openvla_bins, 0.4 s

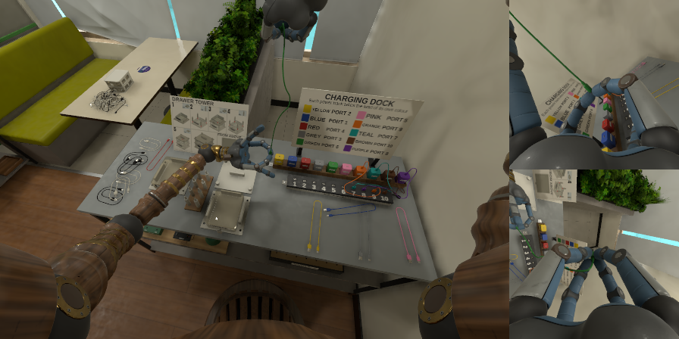R 69 -350 490, -1 -17 99, 72 -69 -11, 11, tips 0 -19 179, 12 0 180, 0 12 180, -16 -1 179. L 68 -55 788, 96 6 -28, -21 82 -54, 0, tips 0 8 164, 146 0 157, 0 -10 165, -146 0 158. Base. Head 0 54. Camera 886, 0 -58 -81

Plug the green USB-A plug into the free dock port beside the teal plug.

128 128 128 128 128 128 0 128 128 128 128 128 128 128 128 128 128 128 128 128 128 128 128 128 128 0 128 120 119 121 128 134 128 139 116 135 128 133 128 128 128 128 128
